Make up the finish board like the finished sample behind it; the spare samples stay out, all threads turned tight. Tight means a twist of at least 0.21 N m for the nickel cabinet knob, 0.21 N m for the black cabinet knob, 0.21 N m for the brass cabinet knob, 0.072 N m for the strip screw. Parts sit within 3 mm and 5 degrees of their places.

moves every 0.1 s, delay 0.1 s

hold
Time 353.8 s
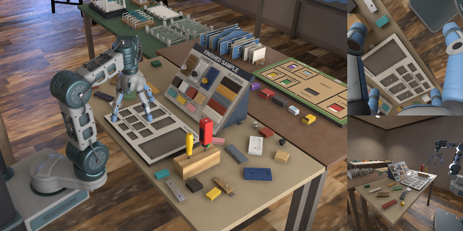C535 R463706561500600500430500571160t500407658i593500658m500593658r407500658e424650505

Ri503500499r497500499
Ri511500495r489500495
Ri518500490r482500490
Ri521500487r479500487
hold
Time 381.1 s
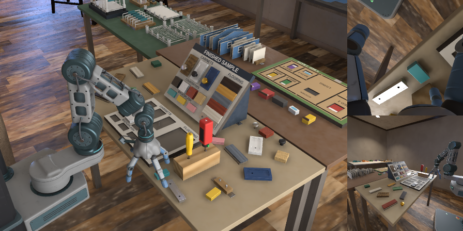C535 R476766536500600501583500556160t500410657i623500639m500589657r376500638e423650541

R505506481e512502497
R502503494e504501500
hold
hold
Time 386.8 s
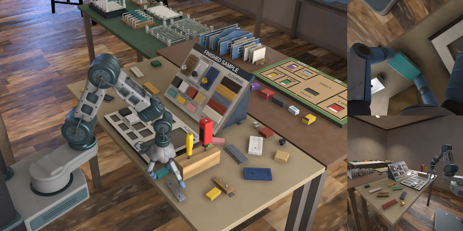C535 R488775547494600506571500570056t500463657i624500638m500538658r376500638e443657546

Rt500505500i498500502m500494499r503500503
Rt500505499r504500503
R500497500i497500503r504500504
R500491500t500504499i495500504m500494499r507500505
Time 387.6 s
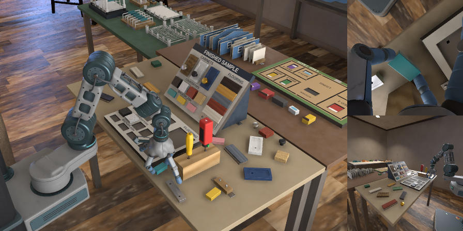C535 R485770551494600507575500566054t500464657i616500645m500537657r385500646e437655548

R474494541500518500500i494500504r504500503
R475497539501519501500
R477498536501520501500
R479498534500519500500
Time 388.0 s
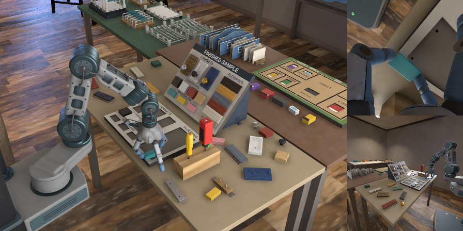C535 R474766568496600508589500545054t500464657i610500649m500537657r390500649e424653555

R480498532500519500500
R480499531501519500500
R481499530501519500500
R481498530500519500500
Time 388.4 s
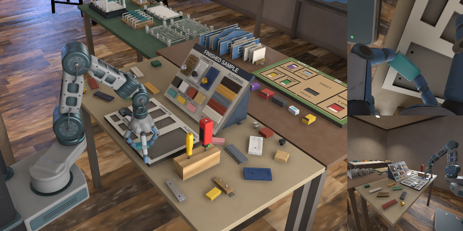C535 R466765582499600509598500518054t500464657i609500649m500537657r391500649e416652560

R481498530500519500500
R482499530501519500500
R482499529501519500500
R482498529500520500500
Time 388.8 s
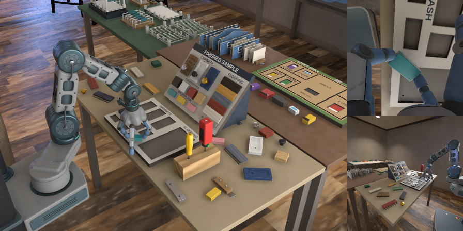C535 R457765595501600509599500489054t500464657i609500649m500537657r391500649e409652564

R481498530500520500500
R481499531500519500500
R481498531501519500500
R480498532501519500500
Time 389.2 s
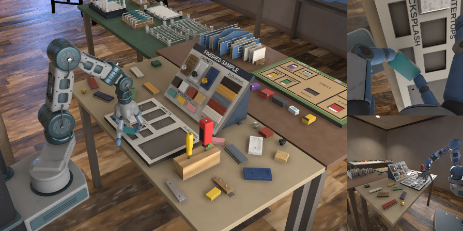C535 R450764607504600508592500461054t500464657i609500649m500537657r391500649e403653569

R479498533501519500500
R477499535500519500500
R476499538500519500500
R474499542500519500500
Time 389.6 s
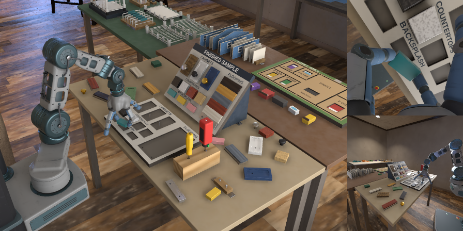C535 R441764622506600507577500436054t500464657i609500649m500537657r391500649e399654575

R474501541501517500500
R477505536501513500500
R484506524501508500500
R493503511
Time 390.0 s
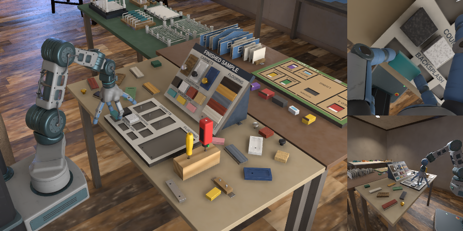C535 R430764638507600505559500420054t500464657i609500649m500537657r391500649e395658584

hold
R501499499500500500500
hold
hold
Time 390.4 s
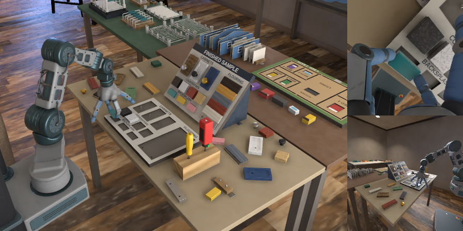C535 R428765641507600505557500418054t500464657i609500649m500537657r391500649e394659586

R502507500501500504500
R504513500501500508500
R504513499501500507500
R502509499
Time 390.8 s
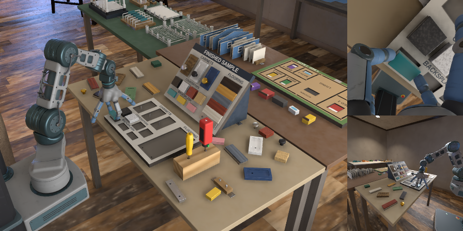C535 R428768641502600506557504418054t500464657i609500649m500537657r391500649e398661587

R501505499
R503502499
R502502499499500496500
R499502500499500491500
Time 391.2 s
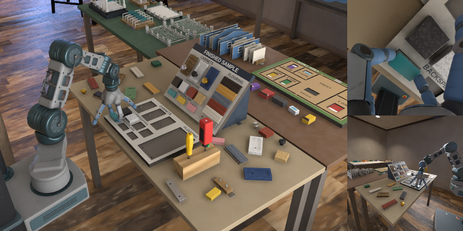C535 R429771641499600506557506418054t500464657i609500649m500537657r391500649e400662588

R498502500499500493500
hold
hold
Rt500503499m500496499
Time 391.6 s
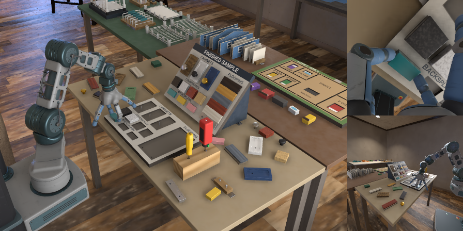C535 R429771641507600506557500418054t500463657i609500649m500537657r391500649e396661589

Rt500501500m500499500
Rt500499500m500501500
Rt500497500m500503500
hold
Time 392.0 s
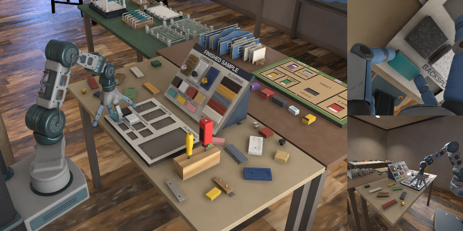C535 R429771641507600506557500418056t500463657i609500649m500537657r391500649e396661589

hold
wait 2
R500500500t500498500m500502500
R500495500
R500488500t500498501m500500501
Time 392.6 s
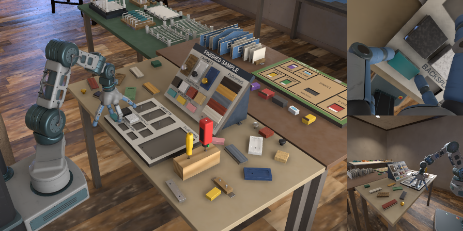C535 R429771641507600505557500418059t500461657i609500649m500539657r391500649e397661589

R500481500t500499500i506500496m500499500r494500496
R500479500i510500493m500499500r490500493
R500486500i511500492m500501500r489500491
R500495500i509500493m500501500r491500493
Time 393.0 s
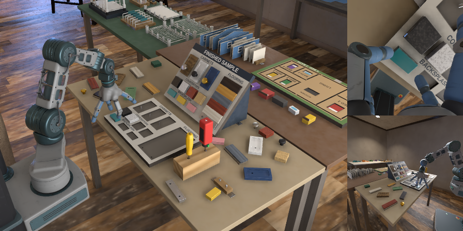C535 R429765641507600505557500418062t500459657i613500647m500540657r386500647e395659586

Ri506500495r494500495
R500500500i504500496
R500499500r498500498
R500495500e496497501
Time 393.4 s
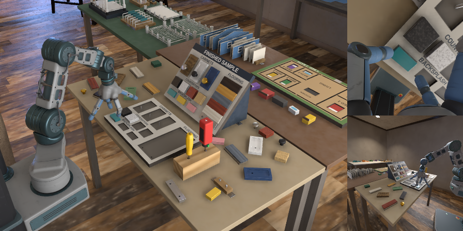C535 R429763641507600505557500418062t500459657i622500640m500540657r377500640e394659585

R500488500i501500499r499500499e496490501
R500483500e499483500
R501484500e500484500
R501491500e500490500
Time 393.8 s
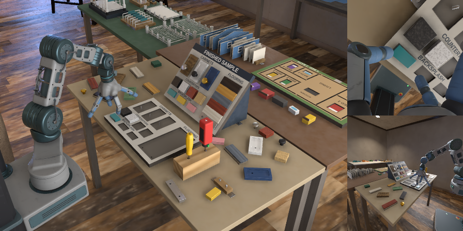C535 R429759641507600505557500418062t500459657i624500638m500540657r376500639e394655585

R499497500
hold
hold
hold
R497495502
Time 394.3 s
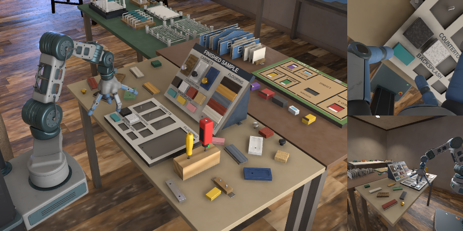C535 R429756641507600505557500418062t500459657i624500638m500540657r376500638e394652585

R493491506499498500500
R481491516498494502500
R470495524496490505500
R467498526496489505500
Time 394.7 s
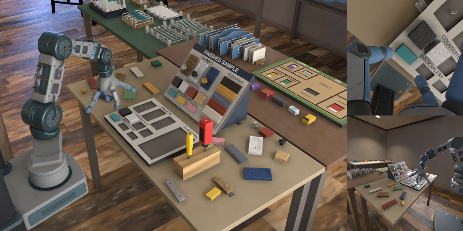C535 R425753644506600504560500420062t500459657i624500638m500540657r376500638e392653586

R472500522497491504500
R484500512
R495500504
hold
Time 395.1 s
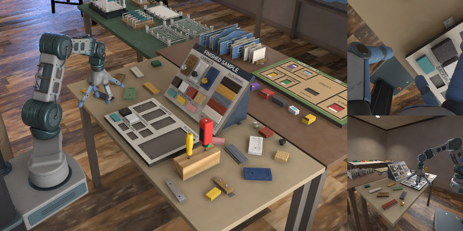C535 R414753653500600500570499428062t500459657i624500638m500540657r376500638e391656593

hold
B503500500
B511500500
B522500500
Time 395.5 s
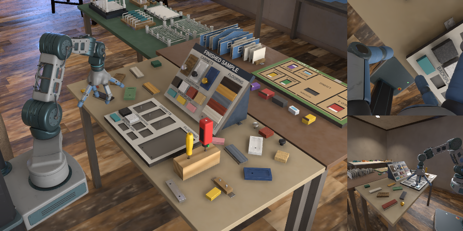C535 R414753653500600500569500428062t500459657i624500638m500540657r376500638e391656593

B533500500
B542500500
B550500500
B557500500
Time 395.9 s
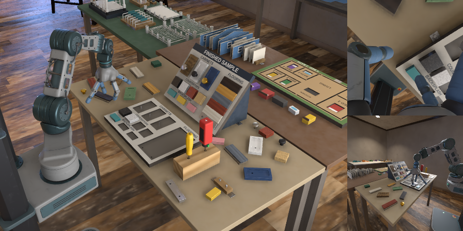C535 R424753663500600500569500428062t500459657i624500638m500540657r376500638e401656602

B561500500
B563500500
B564500500
B562500500
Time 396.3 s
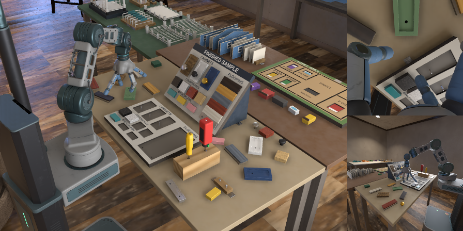C535 R443753681500600500569500428062t500459657i624500638m500540657r376500638e420656621

B558500500
B551500500
B543500500
B534500500
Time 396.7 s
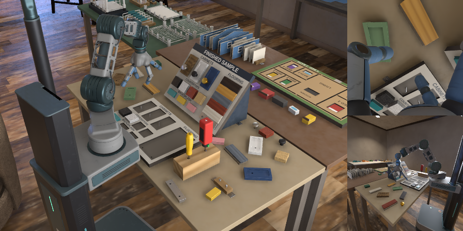C535 R462753700500600500569500428062t500459657i624500638m500540657r376500638e438656639

B524500500
B513500500
hold
hold
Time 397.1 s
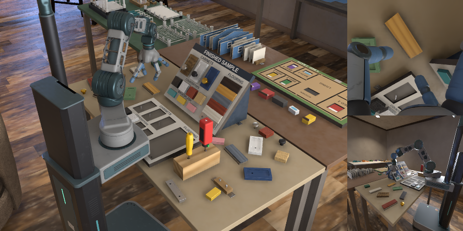C535 R470753708500600500569500428062t500459657i624500638m500540657r376500638e447656647

hold
hold
R486504510500496500500t500498500m500503500
R469508521499492501500
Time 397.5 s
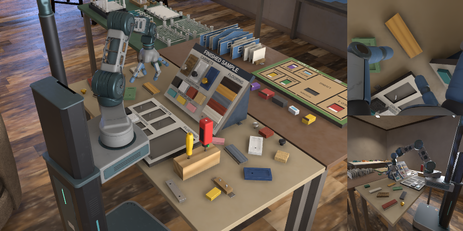C535 R470753708500600500569500428062t500459657i624500638m500540657r376500638e446656647

R455512531498487501500m500502500
R449514536498482501500
R446514538499479502500
R445515538499478502500
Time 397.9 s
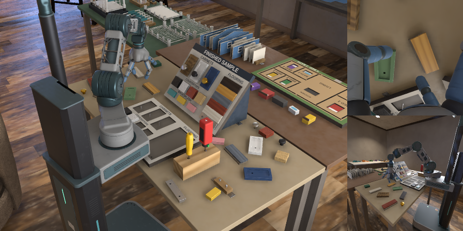C535 R453757719499600497581499442067t500457657i624500638m500543657r376500638e441663657

R446515538498478501500
R447516538498480501500
R455517532499485501500
R467517523500491501500
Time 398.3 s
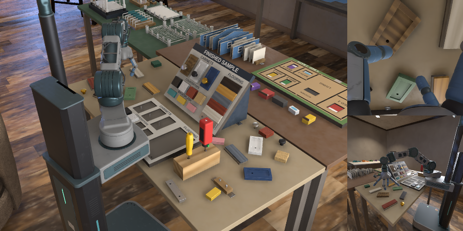C535 R429764735499600493595499470067t500457657i624500638m500543657r376500638e432680670

R484510513501496501500
R495503505
R501499501
hold
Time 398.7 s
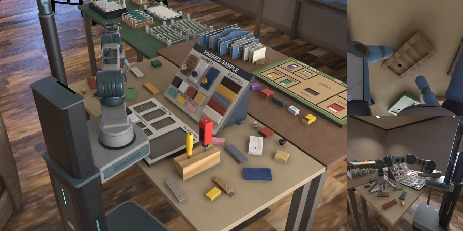C535 R420769741499600493598500479067t500457657i624500638m500543657r376500638e429693675

hold
hold
R501506500
R501512501
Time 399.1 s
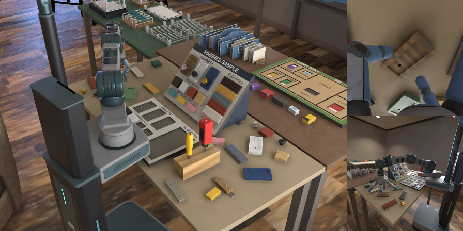C535 R420768741498600493598500478067t500457657i624500638m500543657r376500638e429693675

R501514501
R501512500
R500509500
R500507500
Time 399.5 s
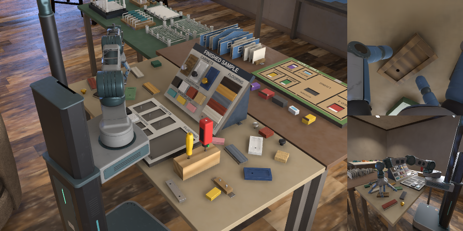C535 R421774742498600493598500478067t500457657i624500638m500543657r376500638e429695676

hold
hold
hold
Rt500511500m500489500
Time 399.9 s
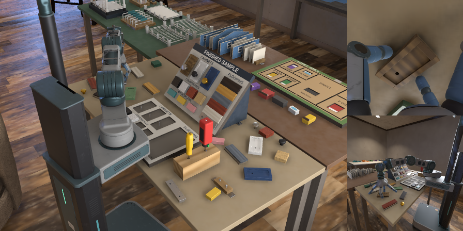C535 R421776742498600493598500478067t500457657i624500638m500543657r376500638e429696676

Rt500502499i499500501m500496499
Rt500503500i500500501m500497500
Rt500501500m500499500
Rt500505500i497500503m500494499r502500501
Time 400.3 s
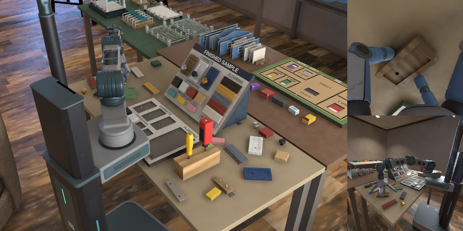C535 R421776742498600493598500478058t500461657i624500638m500538657r376500638e429696676

Rt500505499i494500505r504500504
R500497500r506500505
R500493500i494500505r507500505
R502486494500501500500i493500505r506500505
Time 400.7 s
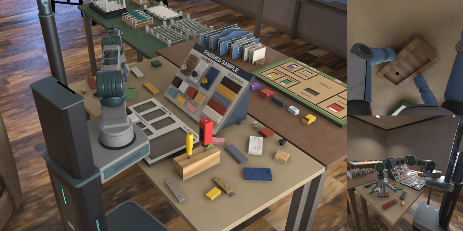C535 R421775742498600493598500478054t500464657i619500643m500537657r381500642e429696676

R505479482500503500500i493500505m500494499r507500505
R509478469500505500500r506500504
R511484458500508500500i496500503r504500503e497446470
R513492451500511500500i497500502r503500502
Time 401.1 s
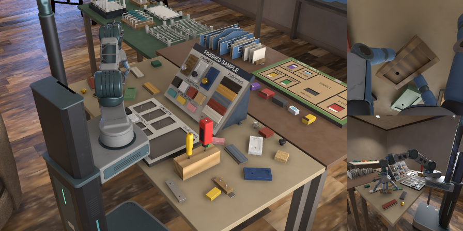C535 R423767733498600494596500473054t500464657i612500648m500537658r389500648e429681671

R513496448499512500500
R516497449499513500500
R518498451499514500500
R519498452498515500500
